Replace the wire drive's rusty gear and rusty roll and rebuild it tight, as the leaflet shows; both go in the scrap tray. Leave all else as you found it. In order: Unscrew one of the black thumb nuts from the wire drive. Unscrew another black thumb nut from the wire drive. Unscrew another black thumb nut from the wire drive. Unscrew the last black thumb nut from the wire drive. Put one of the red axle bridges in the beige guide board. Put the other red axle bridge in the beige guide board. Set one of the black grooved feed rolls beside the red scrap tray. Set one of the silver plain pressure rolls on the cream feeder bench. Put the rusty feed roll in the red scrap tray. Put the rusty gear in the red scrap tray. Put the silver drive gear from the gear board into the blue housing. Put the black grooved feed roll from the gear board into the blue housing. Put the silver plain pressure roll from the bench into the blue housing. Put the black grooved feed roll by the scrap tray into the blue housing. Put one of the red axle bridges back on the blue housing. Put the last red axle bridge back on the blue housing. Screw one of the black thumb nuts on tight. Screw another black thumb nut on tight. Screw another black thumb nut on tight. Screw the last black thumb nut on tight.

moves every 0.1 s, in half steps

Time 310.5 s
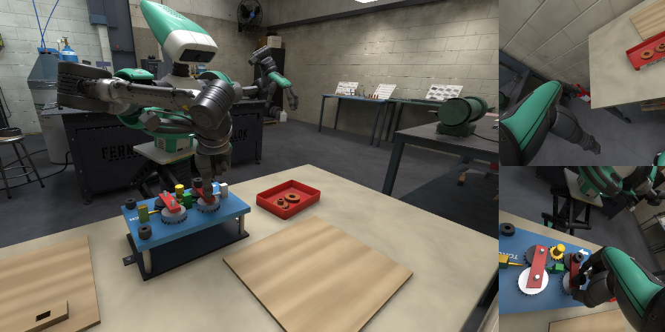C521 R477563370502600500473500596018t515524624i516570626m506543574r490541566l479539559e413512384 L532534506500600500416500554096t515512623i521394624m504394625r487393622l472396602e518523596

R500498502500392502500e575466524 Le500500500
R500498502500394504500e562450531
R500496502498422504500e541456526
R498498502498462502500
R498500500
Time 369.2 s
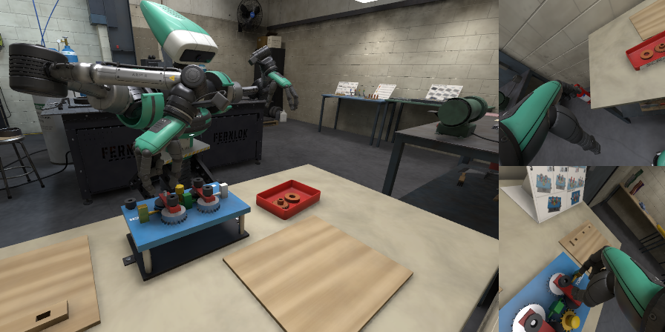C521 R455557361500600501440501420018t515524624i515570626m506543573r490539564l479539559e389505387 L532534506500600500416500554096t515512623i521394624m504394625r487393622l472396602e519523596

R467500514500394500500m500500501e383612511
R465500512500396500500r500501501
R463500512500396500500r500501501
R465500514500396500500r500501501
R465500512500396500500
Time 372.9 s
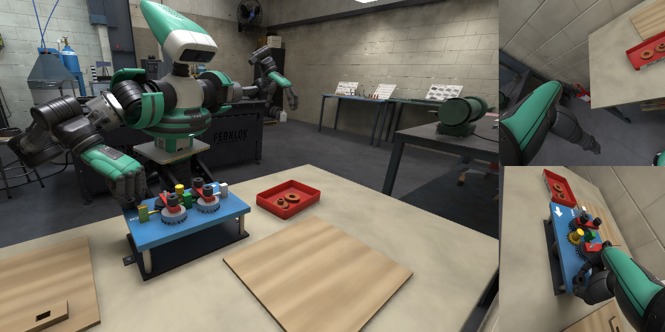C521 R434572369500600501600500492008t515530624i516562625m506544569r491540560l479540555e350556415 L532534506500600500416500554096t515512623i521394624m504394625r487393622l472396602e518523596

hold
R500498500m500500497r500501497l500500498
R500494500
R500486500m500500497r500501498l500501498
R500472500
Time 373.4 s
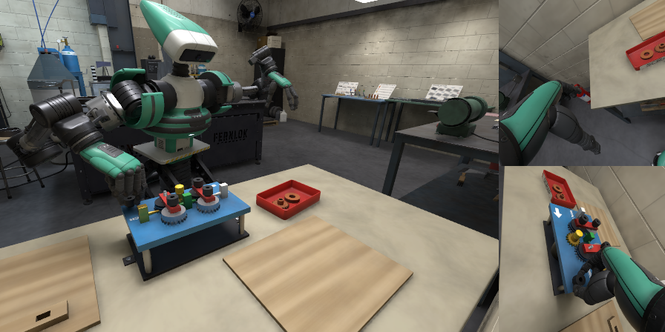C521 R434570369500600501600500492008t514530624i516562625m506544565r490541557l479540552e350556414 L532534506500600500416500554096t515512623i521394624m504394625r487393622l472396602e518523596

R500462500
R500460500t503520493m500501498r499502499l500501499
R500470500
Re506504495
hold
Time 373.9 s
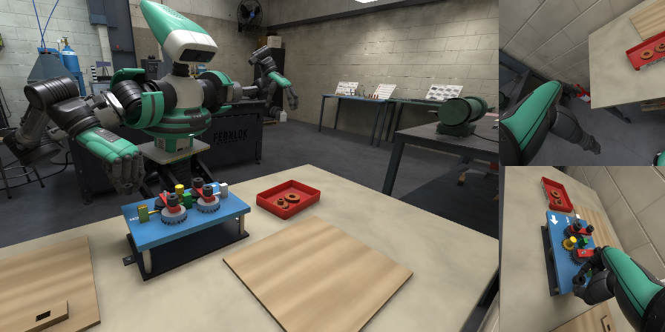C521 R434563369500600501600500492008t515530624i516562625m506545562r490543556l478541551e351553411 L532534506500600500416500554096t515512623i521394624m504394625r487393622l472396602e518523596

hold
hold
R500484502500492500500
R500470502500478500500
R506468499500448500500e508452465
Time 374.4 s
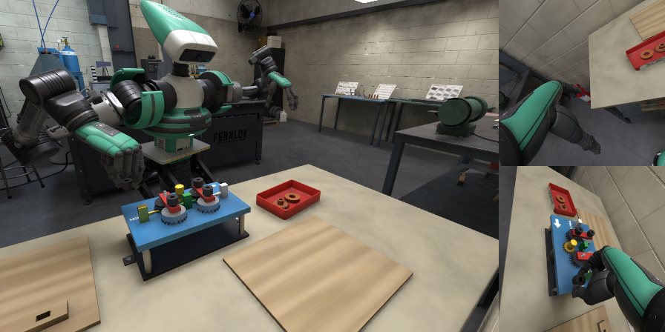C521 R434559369500600501600500503008t515530624i516562625m506545562r490543556l478541551e352552409 L532534506500600500416500554096t515512623i521394624m504394625r487393622l472396602e518523596

R514476498500422500500e522436449
R522486500500408500500e536430442
R526492501500406500500e542418443
R528498501500404500500e554418446
R530498501500404500500
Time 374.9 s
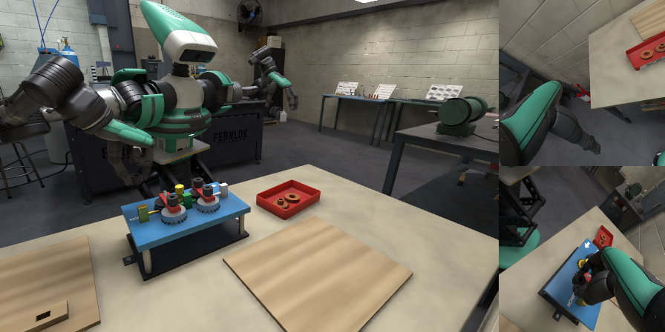C521 R440556369501600500563499577008t515530624i516562625m506545562r490543556l478541551e362532395 L532534506500600500416500554096t515512623i521394624m504394625r487393622l472396602e519523596

R528498501500406500500
R528500503500406500500
R530500501500406500500
R530500501500406500500
R530500503500406500500e587444486
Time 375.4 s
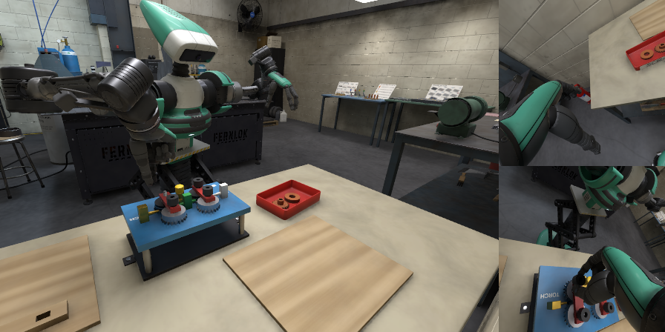C521 R448556369501600501482499598008t515530624i516562625m506545562r490543556l478541551e383514386 L532534506500600500416500554096t515512623i521394624m504394625r487393622l472396602e518523596

R528500503500406500500t504520494e583422501
R526498501500408500500e578414513
R524496499500418500500e567428519
R514498500500448500500e538462512
hold
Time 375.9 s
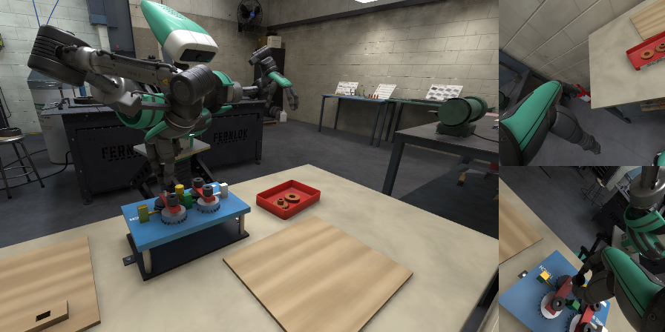C521 R454556369500600501425500566009t516530624i516562625m506545562r490543556l478541551e401497388 L533534506500600500416500554096t515512623i521394624m504394625r487393622l472396602e519523596

hold
hold
R502514502
R502526504e495522492
R502526502e495528491
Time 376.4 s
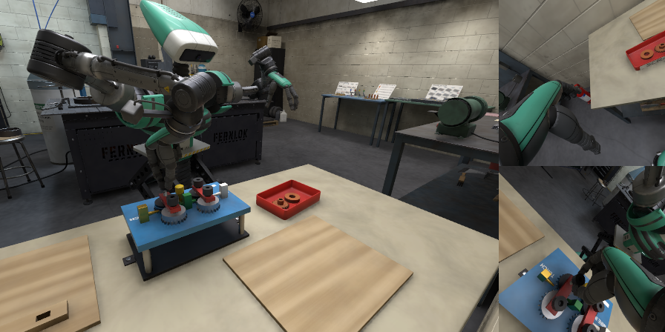C521 R454559370501600501425500566009t516530624i516562625m506545562r490543556l478541551e401499387 L533534506500600500416500554096t515512623i521394624m504394625r487393622l472396602e518523596

R500518500e495522492
Re498510496
R498502500
hold
Rt501520493
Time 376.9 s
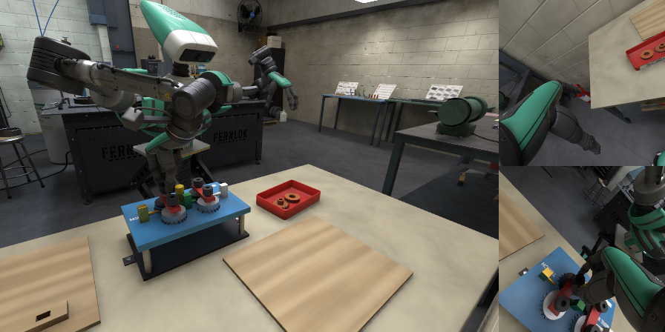C521 R454561370501600501425500566009t516530624i516562625m506545562r490543556l478541551e401502386 L532534506500600500416500554096t515512623i521394624m504394625r487393622l472396602e518523596

R500500500
R500502500
R500506500
R500506500e498512496
R500504500500506498500e491518495
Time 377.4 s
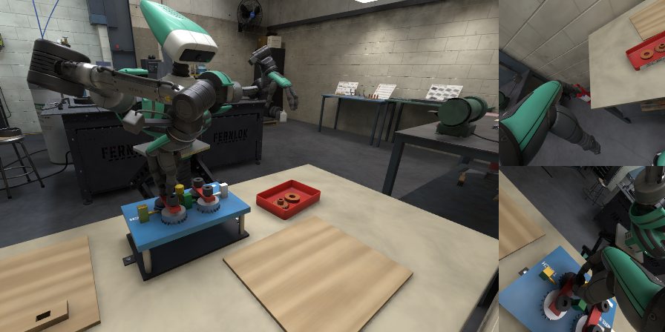C521 R454562369501600501426500567008t515530624i516563625m506545562r490543556l478541551e400503386 L532534506500600500416500554096t515512623i521394624m504394625r487393622l472396602e518523596

R502502500500544498500e481524494
R502500500500584500500e467538492
R502500498500606500500
R502502498500610500500
R502500500500610498500
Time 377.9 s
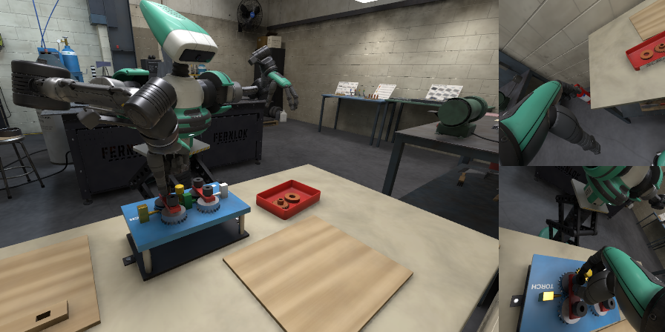C521 R454562369500600500497500600008t515531624i516563625m506545562r490543556l478541551e390512385 L532534506500600500416500554096t515512623i521394624m504394625r487393622l472396602e518523596

R500500498500608498500
R500500498500608498500
R500500500500608500500
R500500500502610500500
R500502500502610498500
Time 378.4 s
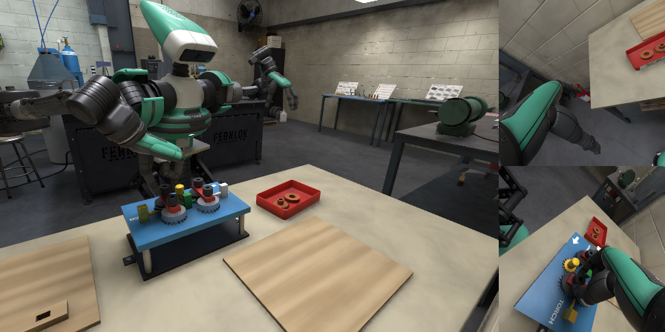C521 R454563369500600501583500556008t515530624i516563625m506545562r490543556l478541551e367526391 L532534506500600500416500554096t515512623i521394624m504394625r487393622l472396602e518523596

R500502500500608498500
R498500500500608500500e449552544
R498500500500610500500
R500502500500610500500
R498502500500608500500e489506511
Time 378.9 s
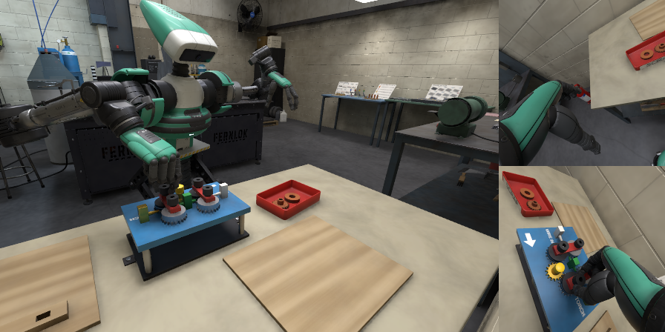C521 R453563369500600501592500460008t514530624i516563625m506545562r490543556l478541551e354537401 L532534506500600500416500554096t515512623i521394624m504394625r487393622l472396602e518523596

R498500500500608500500
R498500500500610502500
R500502500500610502500
R498502502500610502500
R498500502500610502500t504520494
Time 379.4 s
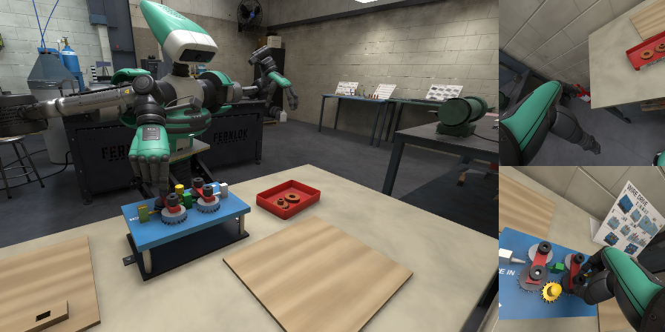C521 R453563369501600501516501401008t514531624i516563625m506545562r490543556l478541551e362529395 L532534506500600500416500554096t515512623i521394624m504394625r487393622l472396602e519523596

R500500502500610504500
R500500502500608504500e600434457 Le502500500
R500500502502602504500e593436471
R498500502502594504500e581424487
R498500502502594504500e576418497
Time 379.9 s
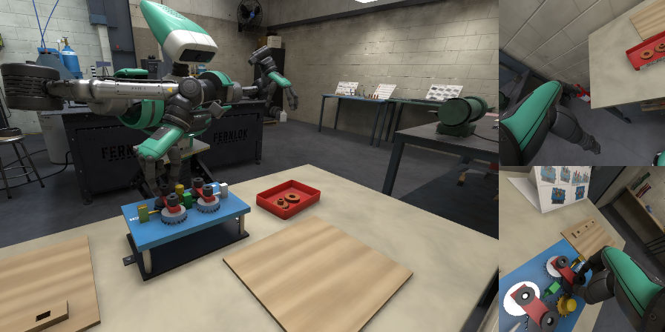C521 R453563369502600501437502422008t515531624i516563625m506545562r490543556l478541551e384513386 L532534506500600500416500554096t515512623i521394624m504394625r487393622l472396602e519523596

R498498500502602504500e575420506
R500498500500584504500
R500498500500544502500e530480503
hold
hold
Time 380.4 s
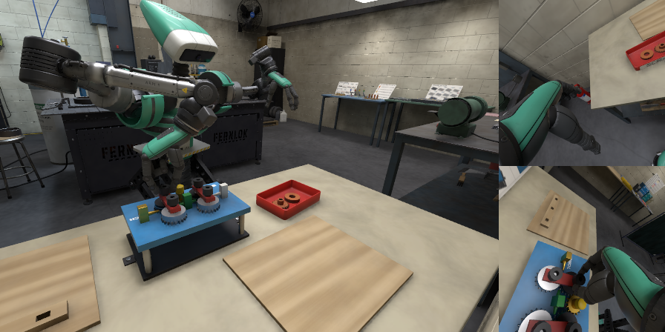C521 R454563370501600501405501468008t515530624i516563625m506545562r490543556l478541551e396502386 L532534506500600500416500554096t515512623i521394624m504394625r487393622l472396602e519523596

hold
R500500500500492500500t502510497i501490497
R500498498500480500500t499500500i500500501
R500498498500446500500t500499500i500501500
R500500498500412500500t500499500i501501500
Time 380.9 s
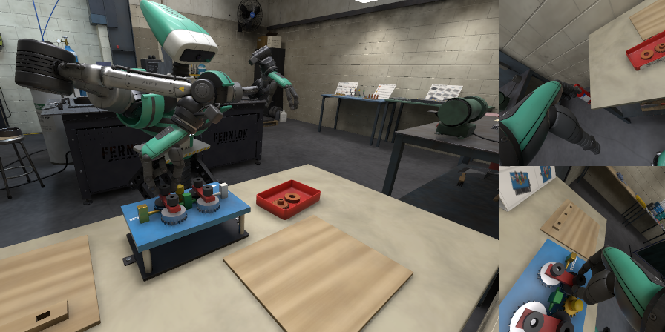C521 R454563369500600502418501442011t516528625i516565626m506545562r490543556l478541551e393503386 L533534506500600500416500554096t515512623i521394624m504394625r487393622l472396602e519523596

R500500502500396500500t500498500i500501499e423564499
R500500502500392500500t499498500i500502500
R500500500500392500500t499496500i499504500m500499504r500499504l500499503
R500498500500392498500m500499506
R498500500500394498500t500498500m500500506r501497504l501498506
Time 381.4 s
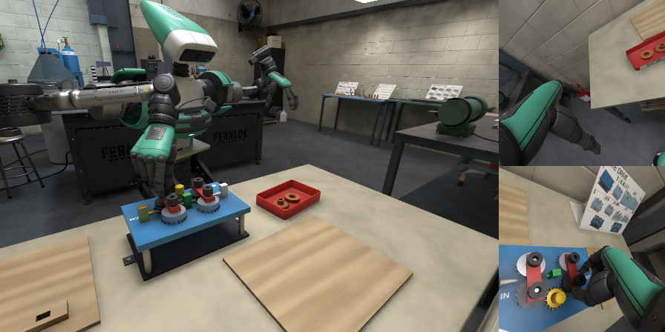C521 R454563369499600502494502400017t515525625i515569626m506544566r490542559l478541553e371523389 L532534506500600500416500554096t515512623i521394624m504394625r487393622l472396602e519523596

R498500500498394498500m500500506r500499505l501499503
R500500500498392498500m500500502r500499505l500500503
R500500500500392498500m500500502r500500504l500500502
R500500500502392498500m500500502
R500500500502392498500r500500502l501500502
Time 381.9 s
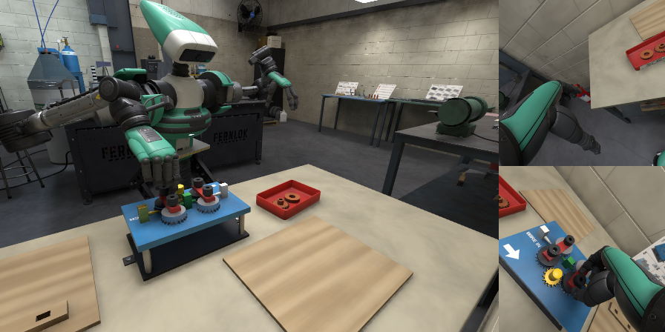C521 R453563369499600500585501448018t515524625i515570626m507543572r490540565l478539558e356540401 L532534506500600500416500554096t515512623i521394624m504394625r487393622l472396602e519523596

R500500500502392498500m500500502r500500501e500504500
R500500500502392498500m500500502
R500498500502392498500l500499501
R502498500502392500500
R502498500502392500500
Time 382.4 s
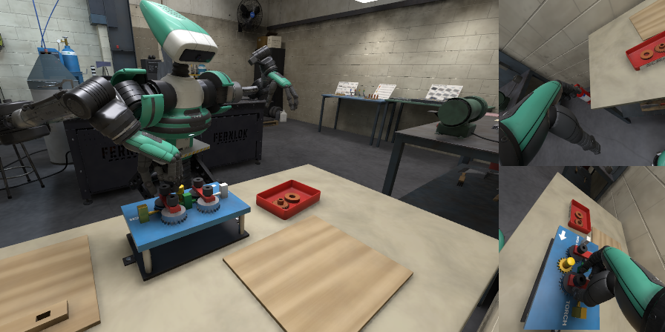C521 R453563369500600499594500534018t515524625i515570626m507543574r490540566l479539560e361534396 L532534506500600500416500554096t515512623i521394624m504394625r487393622l472396602e519523596

R502498500502392500500
R500498500502392500500
R500498500502392500500
R502500500502392500500
R502500500500392502500
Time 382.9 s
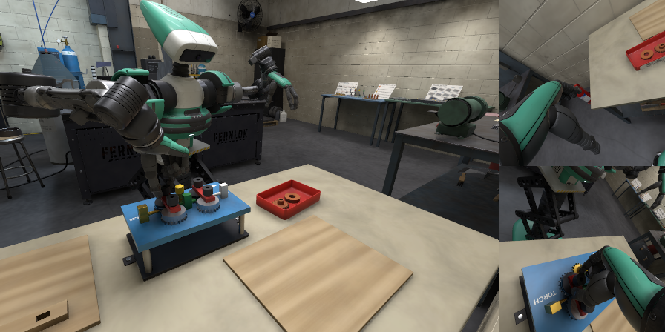C521 R454563369502600500513499599018t515524625i515570626m507543574r490540566l478539560e381517386 L532534506500600500416500554096t515512623i521394624m504394625r487393622l472396602e519523596

R502500500500392502500
R500498502500392502500e570470494
R500500502498392500500e561456501
R500498500498400500500e551444508
R498496500498436502500
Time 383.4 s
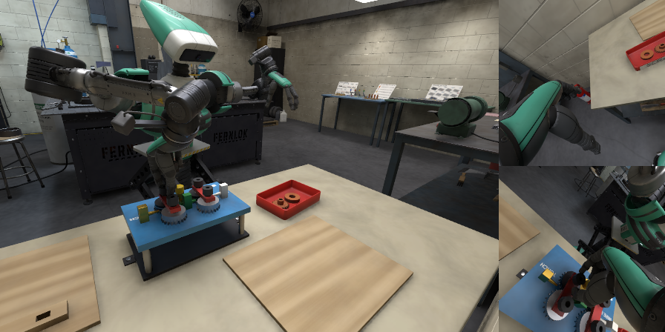C521 R454563369502600501428500569018t515524625i515570626m507543574r490540566l478539560e399506385 L533534506500600500416500554096t515512623i521394624m504394625r487393622l472396602e519523596

hold
hold
hold
hold
Rt500503500i500495500
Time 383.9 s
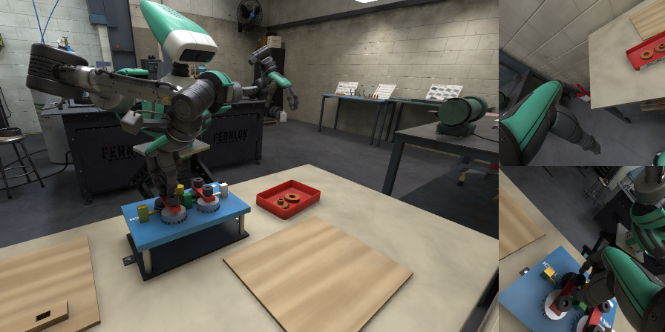C521 R454562369501600501425500567017t515524625i515570626m507543574r490540566l478539560e400505385 L532534506500600500416500554096t515512623i521394624m504394625r487393622l472396602e519523596

Rt500505500i500493500
Rt500505500i500493500
Rt500505500i501492500
Rt500502500i500497499
Rt500507498i501490497r500500499l500501499
Rt501515495i502483494m500500497r500500497l501500497
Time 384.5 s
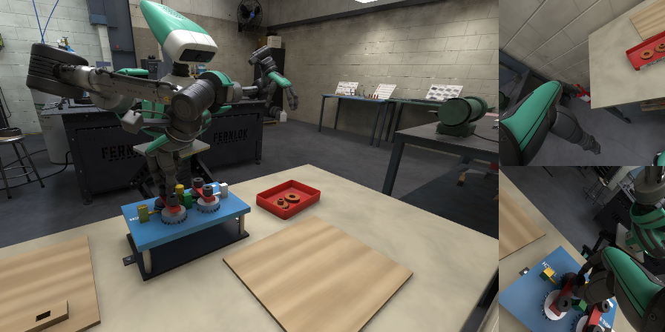C521 R454562369501600501425500567010t515529625i515564626m507543574r490540566l478539560e400505385 L532534506500600500416500554096t515512623i521394624m504394625r487393622l472396602e519523596

Rt502520493i504478492l501500497
Rm500500497r500500497l501501497
Rt502520494i504478492m500500497r500500497l501501497
Rm500500497r500500497
Rm500500497r500500497l500500498
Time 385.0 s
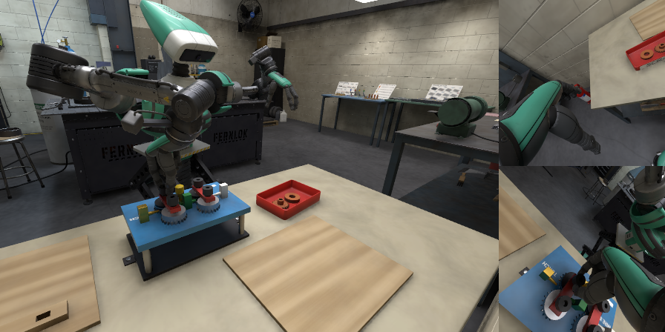C521 R454562369501600501425500567008t515530624i516563626m507544569r490540561l479540555e400505385 L532534506500600500416500554096t515512623i521394624m504394625r487393622l472396602e519523596

hold
R500500498500506500500m500500497r500501497l500500498
R500500498500544500500
R500500498500584500500e465528496
R500500498500604500500t504519494m500501497r499501499l500501499
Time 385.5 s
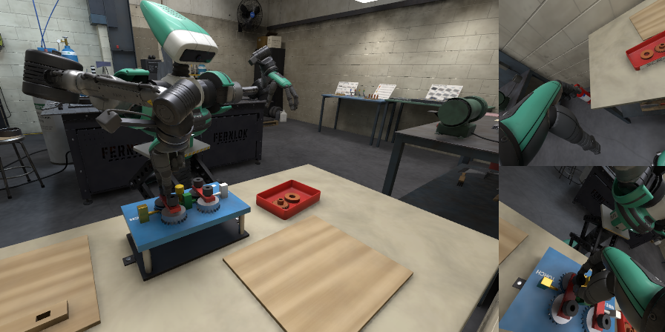C521 R454563369501600500457500591008t514530624i516563626m507544565r490541557l479540552e397508385 L532534506500600500416500554096t515512623i521394624m504394625r487393622l472396602e519523596

R500500498500610500500e432546500
R500500500500612498500
R498500498500612498500r500501499l500501499
R498500498502610498500
R500500500502610498500
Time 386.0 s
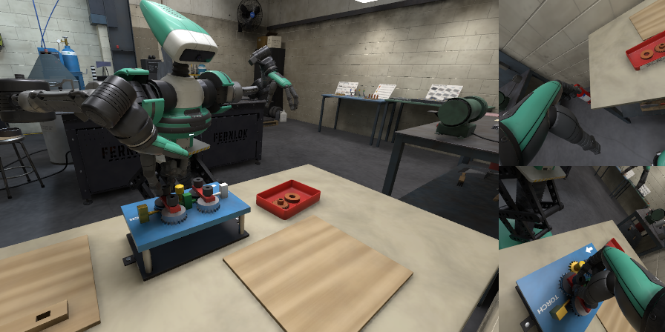C521 R454563369500600500554500584008t515530624i516563626m507545563r490542556l478542551e376520387 L532534506500600500416500554096t515512623i521394624m504394625r487393622l472396602e518523596

R500500500500610500500
R498500500500610500500e423570547
R498500500500610498500
R498500500500610498500
R498502502500610500500e458538539
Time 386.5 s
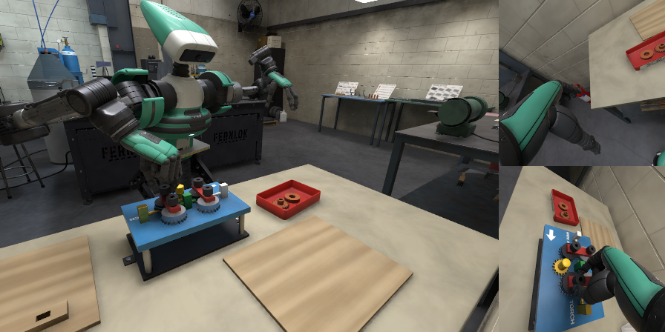C521 R454563369500600501599500510008t515530624i516562626m507545563r490542556l478542551e358535398 L532534506500600500416500554096t515512623i521394624m504394625r487393622l472396602e519523596

R498502502500610500500
R500500502498610500500
R500500502498610500500t505520493r500501499e507492493
R500500502498610500500
R500500502500610500500
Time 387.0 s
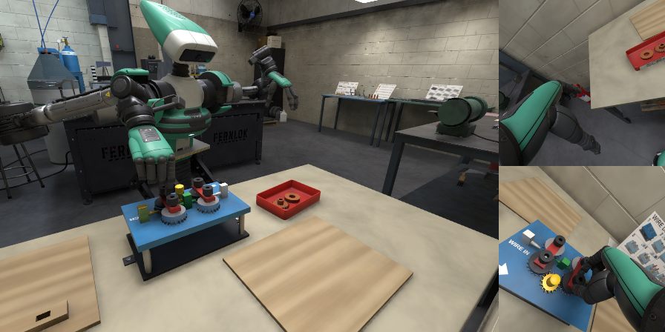C521 R453563369500600501554501416008t516530624i516563626m507545563r490543556l478542551e357535399 L532534506500600500416500554096t515512623i521394624m504394625r487393622l472396602e519523596

R500500502500610500500
R502500502498610502500
R502500502498612502500
R502500502500612502500e598434461
R502502502500610502500e598428473
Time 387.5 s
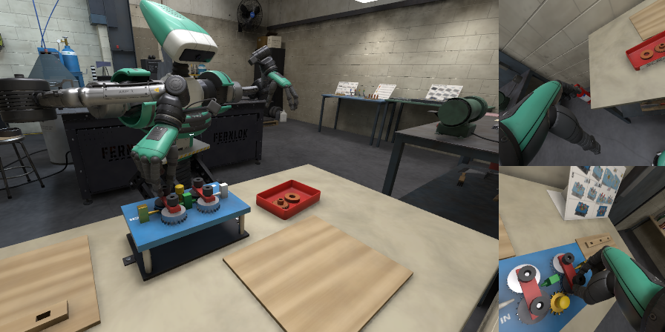C521 R453563369501600502457502410008t516530624i516563626m507545563r490543556l478542551e377520387 L532534506500600500416500554096t515512623i521394624m504394625r487393622l472396602e519523596

R502500500500608502500e591414488
R502500500500610504500e587410500
R502498500500604502500e573432506
R502498500500566502500
R500500498500526500500
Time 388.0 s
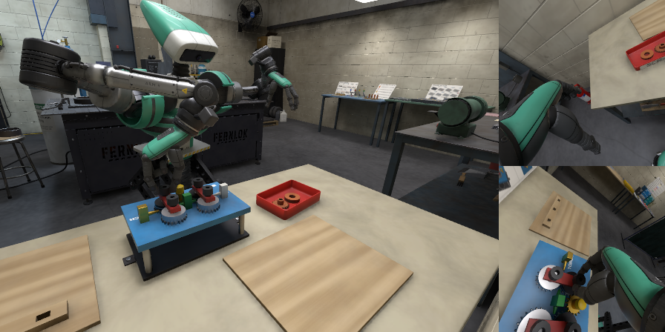C521 R454563369500600501406501466008t515530624i516563626m507545563r490543556l478542551e395503386 L533534506500600500416500554096t515512623i521394624m504394625r487393622l472396602e519523596

hold
hold
R502500500500492500500t504515496i502484495
R502500498500480500500t501505499i500494499
R500500498500446500500t500499500i500501500e472502503
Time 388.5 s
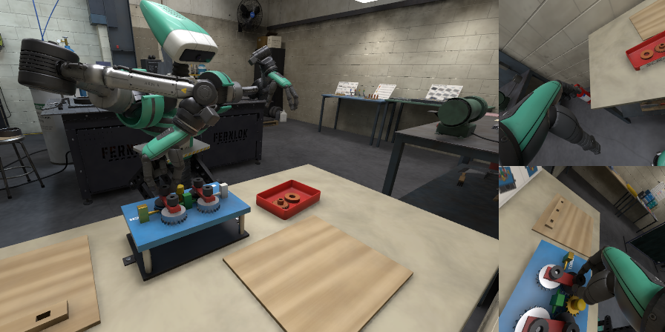C521 R454563369500600501408501461009t516530624i516563626m507545563r490543556l478542551e395503386 L532534506500600500416500554096t515512623i521394624m504394625r487393622l472396602e519523596

R500500500500412500500t499499500e442530501
R500500502500396500500t500498500i501501500e421564499
R500502502500392500500t499498500i500501500
R500500500500392500500t500495500i500506499m500500502r500499501l500499501
R500498500500392498500t499496500i499506499m500499506r500499502
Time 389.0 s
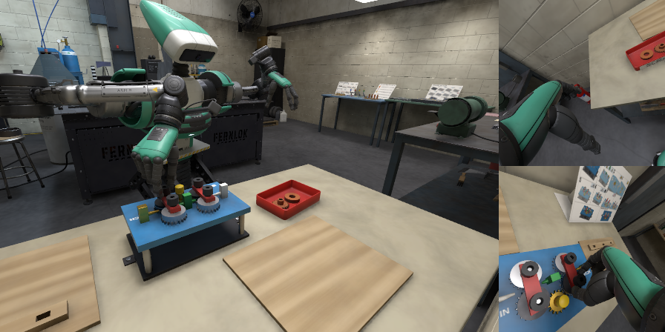C521 R454563369499600502484502401016t515525624i516568626m507545564r490542556l478541551e376518388 L532534506500600500416500554096t515512623i521394624m504394625r487393622l472396602e519523596

R500498502500392498500i499503499r500500505l501498505
R498500502498392498500m499500506r500499504l501499504e421584551
R498502500498394498500m499500506r500498507l501498504
R498502498500394500500i500499500r500499505l501498503e453558546
R500498498502392498500m500500502r500499504
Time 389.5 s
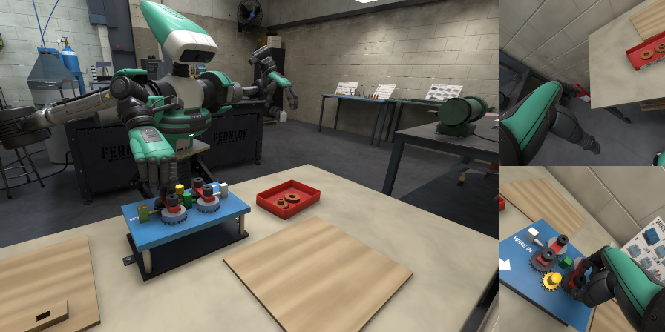C521 R453563369498600501566502425018t515524624i515570625m506543573r490540564l479538557e357538399 L532534506500600500416500554096t515512623i521394624m504394625r487393622l472396602e519524596

R500498500502392498500m500500501r500500502l500500502e486526518
R500500500502392498500m500500501
R500500500502392498500e518488482
R500500500502392498500l500501501
R500498500502392498500
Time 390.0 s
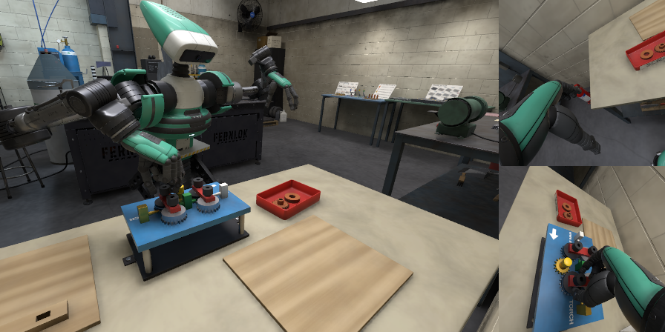C521 R453563369500600499597500525018t515524624i515570625m506543574r490540566l479539559e359538398 L532534506500600500416500554096t515512623i521394624m504394625r487393622l472396602e519524596

R502498500504392500500
R502498500502392500500
R502498500502392500500
R500498500502392500500
R500500500500392500500
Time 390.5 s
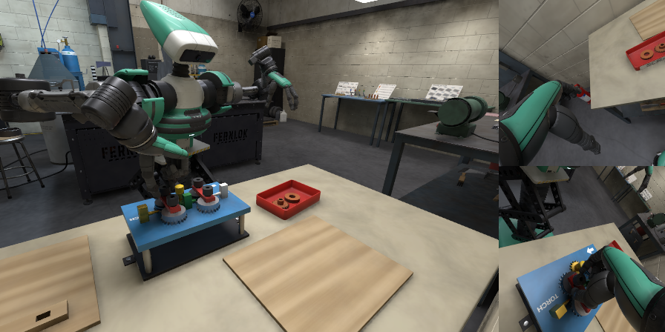C521 R454563369502600500532499595018t515524624i515570625m506543574r490540566l479539560e376519387 L532534506500600500416500554096t515512623i521394624m504394625r487393622l472396602e519524596

R502500502500392500500
R502500502500392502500
R500498502500392502500e574472492
R500498500498392502500e563458501
R500498500498400502500e551440510
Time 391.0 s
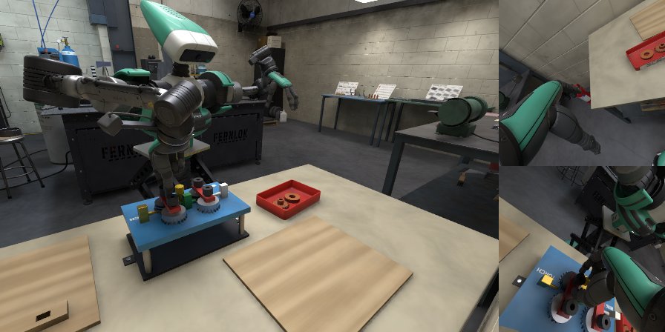C521 R454563369502600501439500579018t515524624i515570625m506543574r490540566l479539560e396510384 L532534506500600500416500554096t515512623i521394624m504394625r487393622l472396602e519523596

R498498500498436502500
hold
hold
hold
hold
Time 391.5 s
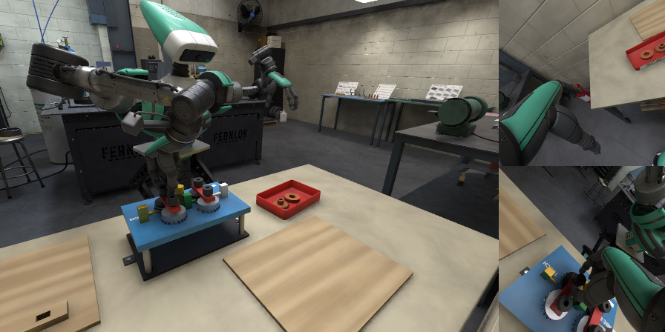C521 R454563369501600501425500566018t515524624i515570625m506543574r490540566l479539560e400505385 L532534506500600500416500554096t515512623i521394624m504394625r487393622l472396602e519523596

Rt500503500i500498500
Rt500505500i500495500
Rt500505500
Rt500505500i500495500
Rt500504500i500495500
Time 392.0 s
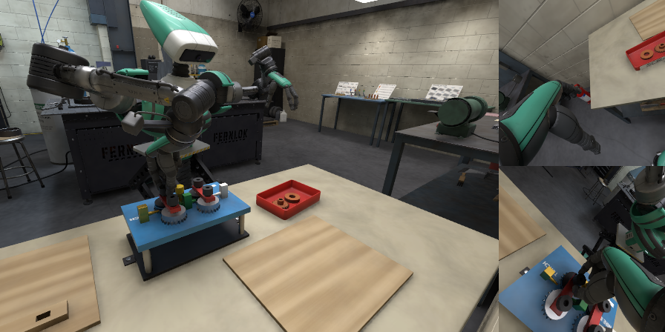C521 R454563369501600501425500566011t515529625i515565626m506543574r490540566l479539560e400505385 L532534506500600500416500554096t515512623i521394624m504394625r487393622l472396602e519523596

Rt501500500i500499500
Rt501507498i501492498m500500499r500500499l500500499
Rt501514495i502485495m500500497r500500497l501500497
Rt502520493i503481493
Rm500500497r500500497l501501497
Rt502519494i503481493m500500497r500500497l501500498
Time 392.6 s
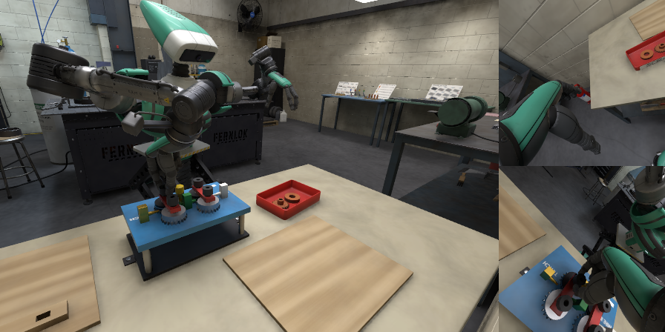C521 R454563369501600501425500566008t515531624i516563625m506543571r490540563l479539556e400505385 L532534506500600500416500554096t515512623i521394624m504394625r487393622l472396602e519523596

Rm500500497l500500498
Rm500500497r500500497l500500498
R500498500500506500500
R500498500500544500500t503519494m500500497r500501497l500501498
R500500500500584500500e465532494
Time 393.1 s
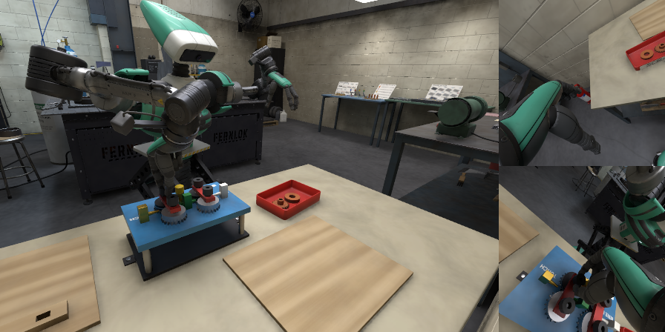C521 R454563369501600501441500581008t515531624i515563625m506544566r491540558l479540553e399506385 L533534506500600500416500554096t515512623i521394624m504394625r487393622l472396602e519523596

R500500500500604500500m500500497l500501498
R500498500500610498500m500501498r499501499e430546500
R500498500500610498500
R498498500500610498500
R500500500500608500500m500501499r500501499l500501499
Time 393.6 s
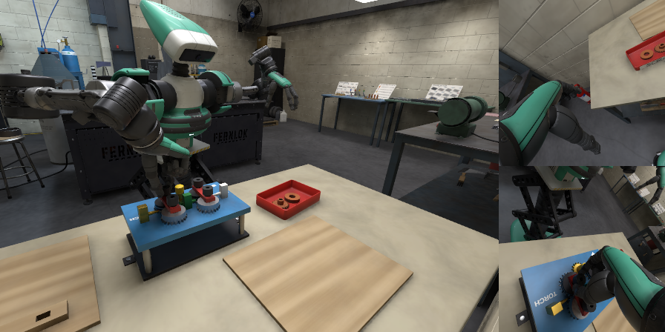C521 R454563369500600500537500593008t515531624i515563625m506545564r490541557l478541552e380517386 L532534506500600500416500554096t515512623i521394624m504394625r487393622l472396602e519523596

R500500500500608500500
R500500500500608498500
R500500500500608498500e427566544
R500500500500610498500
R500500502500610498500
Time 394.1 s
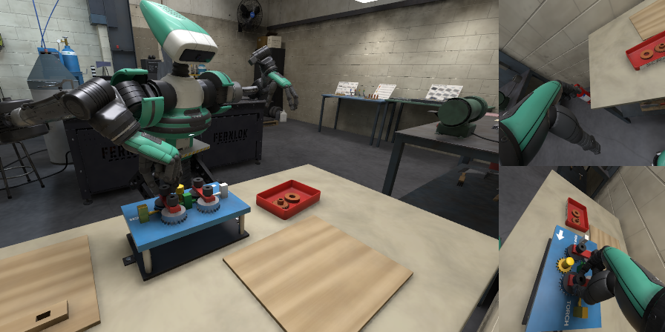C521 R453563369500600500598500519009t516531624i515563625m506545563r490542556l478542551e360533396 L532534506500600500416500554096t515512623i521394624m504394625r487393622l472396602e519523596

R500500502500608500500e458540539
R500500500500608500500
R500500500500610500500
R500500500500610500500e503488494
R500500500500610500500
